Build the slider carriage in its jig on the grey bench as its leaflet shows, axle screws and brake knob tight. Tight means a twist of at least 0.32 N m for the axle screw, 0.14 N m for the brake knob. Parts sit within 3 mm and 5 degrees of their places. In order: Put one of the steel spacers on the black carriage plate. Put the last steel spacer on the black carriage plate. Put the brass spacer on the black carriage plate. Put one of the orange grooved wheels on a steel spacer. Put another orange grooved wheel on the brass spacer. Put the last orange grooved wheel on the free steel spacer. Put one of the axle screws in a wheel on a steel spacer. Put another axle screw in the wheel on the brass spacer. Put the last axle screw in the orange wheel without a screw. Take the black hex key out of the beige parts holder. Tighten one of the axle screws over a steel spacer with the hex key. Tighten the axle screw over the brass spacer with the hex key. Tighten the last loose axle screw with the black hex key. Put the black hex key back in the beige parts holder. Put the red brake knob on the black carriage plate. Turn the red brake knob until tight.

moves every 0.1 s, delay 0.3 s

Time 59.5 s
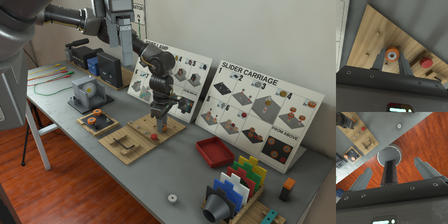C534 R475557388500600500540500408110e499486331 L495670468500600500459500409034e448568492

L449488510
L447492511
L446497510
L447499510
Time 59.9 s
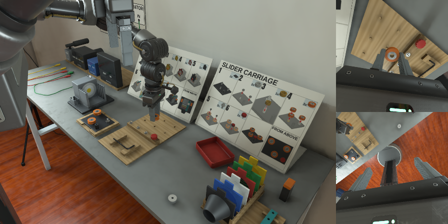C534 R475557388500600500540500408110e499487331 L485657470501600500459501409034e443560504

L448501510e472500526
L448504510
L448507510
L451510509
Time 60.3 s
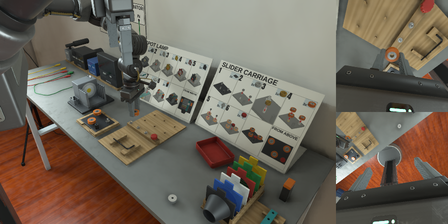C534 R475557388500600500540500408110e499487331 L463655474501600500459500409034e431560518

L460513508
L470516505
L483514503
L492511502
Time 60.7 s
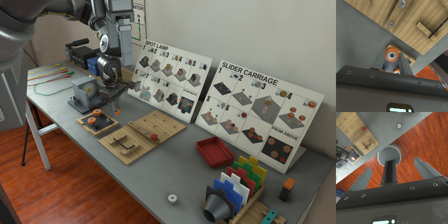C534 R475557388500600500540500408110e499486331 L443657478500600500459500409034e419562527

hold
L500502500
hold
hold
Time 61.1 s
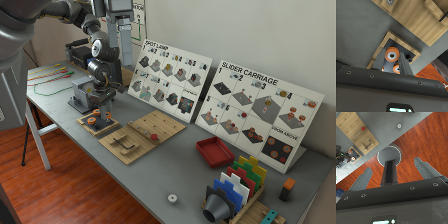C534 R475557388500600500540500408110e499486331 L434663480500600500459500409034e412567530

hold
L500502500
L500504500
L500506500
L500506500
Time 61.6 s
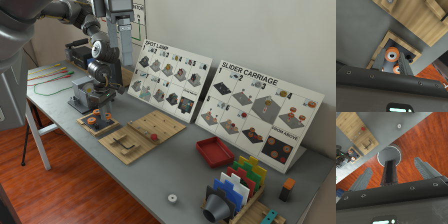C534 R475557388500600500540500408110e499486331 L434664480500600500459500409034e412567530

L499506499
L500506499
L500506500
L500505500
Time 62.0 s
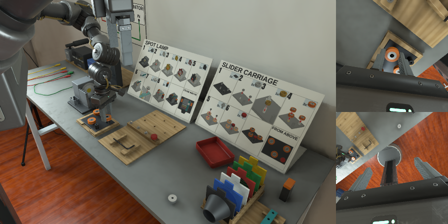C534 R475557388500600500540500408110e499486331 L434666480500600500459500409034e412568530

hold
hold
hold
L500500500500500500514
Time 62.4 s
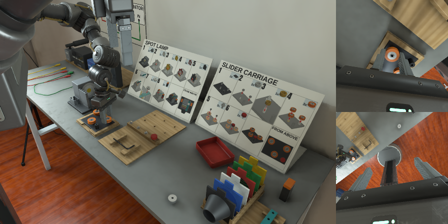C534 R475557388500600500540500408110e499486331 L434668480500600500459500409034e411570529

L500500500500500500508
hold
hold
hold
hold
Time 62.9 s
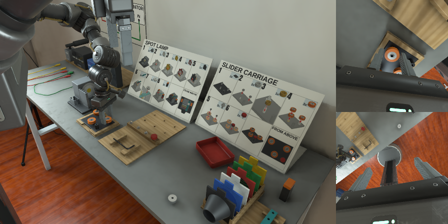C534 R475557388500600500540500408110e499486331 L434668480500600500459500409048e411570529

L500496500
L500489500
L506480499e509483501
L518473497e518478497
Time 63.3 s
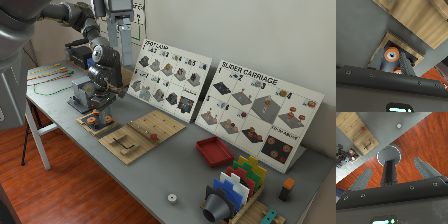C534 R475557388500600500540500408110e499486331 L434668480500600500459500409042e411570529

L533475494
L546487492
L549500491500500501478
L545510492500500500500
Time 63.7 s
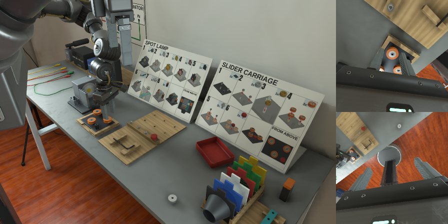C534 R474557388500600500540500408110e499486331 L438660479500600500459500409042e415564529

L532514495
L517515498
L506510499
L501505500
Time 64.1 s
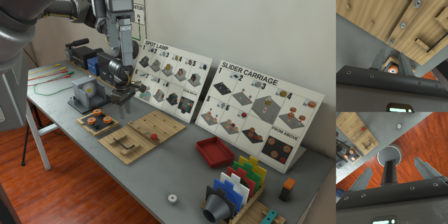C534 R475557388500600500540500408110e499486331 L457661476499600500459500409029e426563522

hold
hold
hold
L501500500
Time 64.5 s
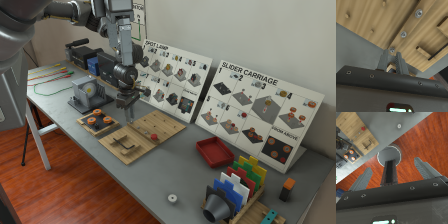C534 R474557388500600500540500408110e499486331 L460664475500600500459500409020e429566519

L502500500 B498500500
L504500501 B496500500
L505499502 B494500500
L506499503 B492500500
L508499504 B490500500
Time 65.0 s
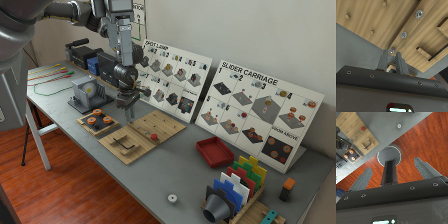C534 R474557388500600500540500408110e499487331 L460664475500600500459500409020e428566518

L510500505 B489500500
L512500505 B487500500
L513500505 B486500500
L514499505 B485500500
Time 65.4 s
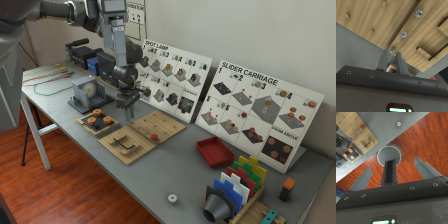C534 R471557386500600500540500408110e496487329 L460664475500600500459500409020e426565517

L514499506e507495495 B485500500
L515500507 B483500500
L515500507 B483500501
L515500506 B483500501
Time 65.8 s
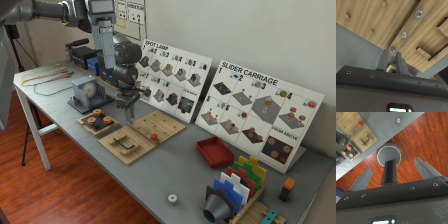C534 R465557384500600500540500408110e490487327 L460664475500600500459500409020e423565513

L515499506 B484500500
L514499506 B484500500
L514500506 B485500500
L513500505 B486500500
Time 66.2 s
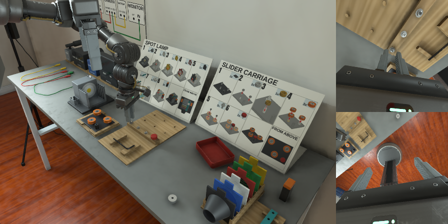C534 R459557381500600500540500408110e484486324 L460664476500600500459500409020e419564508

L511500505 B488500500
L510500505 B489500500
L508500504 B491500500
L507500503 B493500500
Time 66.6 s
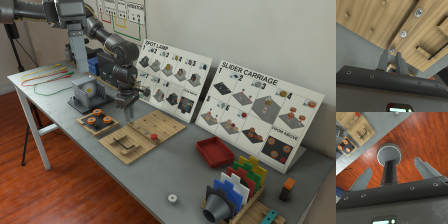C534 R453557378500600500540500408110e478486322 L460664475500600500459500409020e415563503

L505500502 B494500500
L503500501
hold
L501500500
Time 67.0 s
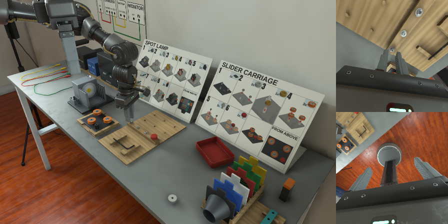C534 R450557377500600500540500408110e475486320 L460664475500600500459500409020e413563500

hold
hold
hold
hold
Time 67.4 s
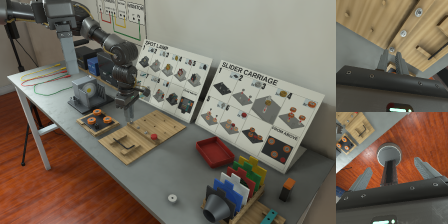C534 R450557377500600500540500408110e474486320 L460664475500600500459500409020e413563499

L501504500500491500500
L503508500500483500500
L502510499500486500500
L501508499
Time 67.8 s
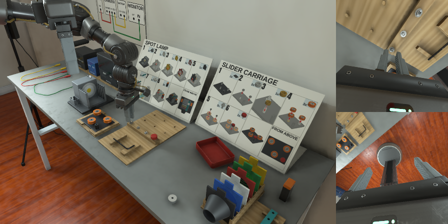C534 R449557377500600500540500408110e474486320 L460664475500600500460500409020e413563499

L500505499
L500502500500500500480
hold
hold
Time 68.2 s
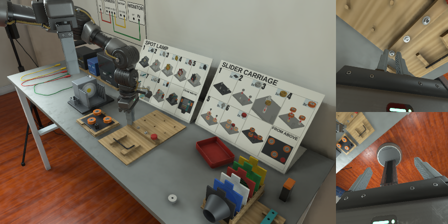C534 R450557377500600500540500408110e474486320 L461668475500600500474500403020e413567497

hold
hold
hold
L499493500
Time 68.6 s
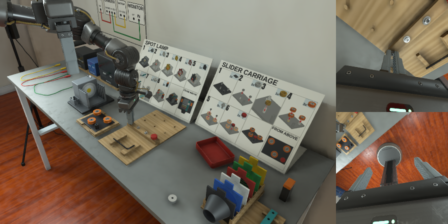C534 R450557377500600500540500408110e474486320 L461668475500600500474500403008e413567497

L498484501500499500500
L493472504500496500500
L484466507500492500500
L470470514500487500500
L458480520500484500500e466487536
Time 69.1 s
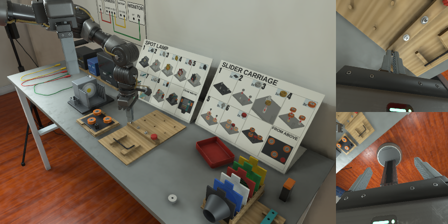C534 R450557377500600500540500408110e474486320 L460664475500600500475500403008e413565498

L451490523499482501500
L450496524499482501500
L449502524500481501500
L451507523500482500500
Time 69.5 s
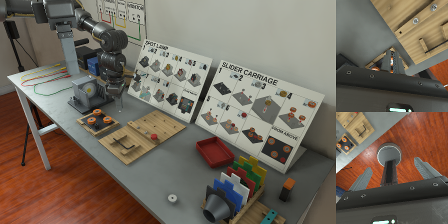C534 R450557377500600500540500408110e474487320 L447653481501600501494501400008e403559510

L457512519500483500500
L465516516500486500500
L478516510500490500500
L489514505500494500500
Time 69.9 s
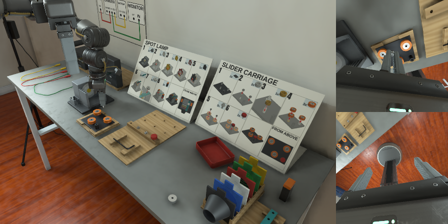C534 R450557377500600500540500408110e474487320 L427654491500600500520500402008e385559522

L497508501
L500503500
hold
hold
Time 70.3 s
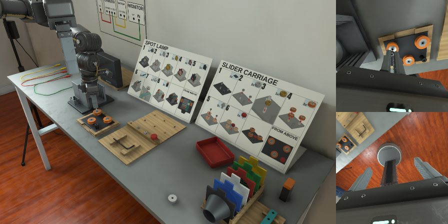C534 R449557377500600500540500408110e474486320 L419660494500600500533500406008e375563526

hold
L501502499
L502504499
L502505499
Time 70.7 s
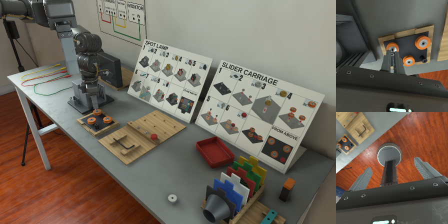C534 R450557377500600500540500408110e474486320 L419661494500600500533500406008e374563526

L501505500
L500505500
L500505500
L500504500
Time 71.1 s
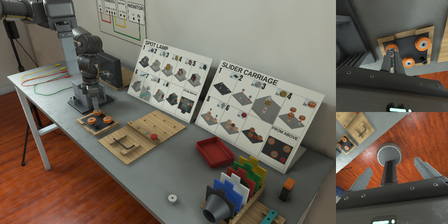C534 R450557377500600500540500408110e474486320 L419662494500600500533500406008e375564525

L500502500500503500500
L500501500500517500500e503496500
L500501500500533500500
L500501500500542500500
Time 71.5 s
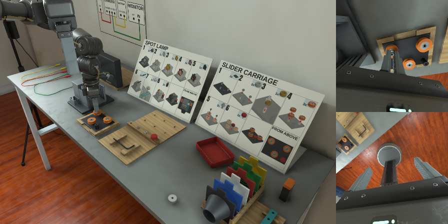C534 R449557377500600500540500408110e474486320 L419664494500600500532500405008e375565525

L500501500500544500500
L500501500500544500500e505493500
L500501500500541500500
L500501500500528500500
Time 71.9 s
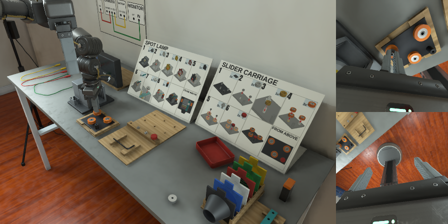C534 R449557377500600500540500408110e474487320 L419664494501600500487500401008e376564525

hold
hold
hold
L500501500500500500514
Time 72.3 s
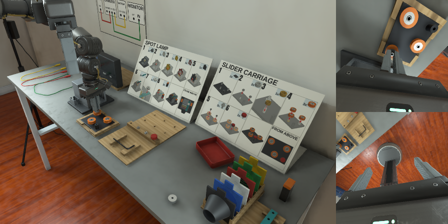C534 R450557377500600500540500408110e474487320 L419664494500600500443500418008e377561525

L500501500500500500512
hold
hold
L500496499
L501488498
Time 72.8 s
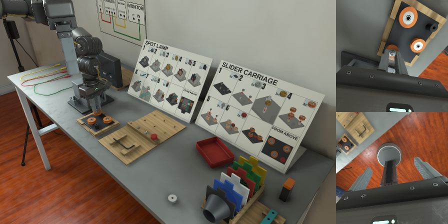C534 R450557377500600500540500408110e474487320 L419664494500600500442500418020e378561525

L512482493
L528481485
L542484477
L548490472
